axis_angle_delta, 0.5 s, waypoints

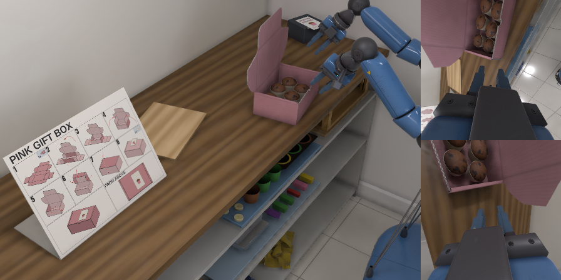R 637 -207 151, 58 22 -79, 81 1 59, 30. L 517 108 187, 58 -20 -79, -81 -1 -59, 30. Base. Camera 119 1648 1105, 37 -72 -59, -89 -46 0

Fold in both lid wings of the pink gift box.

right position: 9.9 2.1 9.8; rotation: -0.01 1.00 -0.02 26.8
left position: 17.5 2.6 6.3; rotation: -0.01 1.00 -0.02 22.3
base: 0.0 0.0 0.0
